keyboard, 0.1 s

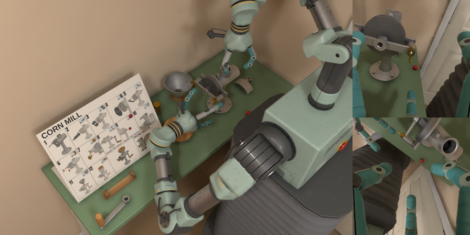R 201 889 934, 0 100 0, 65 0 76, 68, tips 0 -42 146, 37 21 146, -36 21 147. L 120 1068 889, 75 -1 66, 46 -71 -53, 142, tips 0 81 147, 70 -40 147, -70 -40 147. Base. Camera 1227, 0 79 62, 100 0 0

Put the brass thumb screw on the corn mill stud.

R> x1 L> a1 k1 l1 thumb 0 -3 0 index -2 1 0 middle 2 1 0
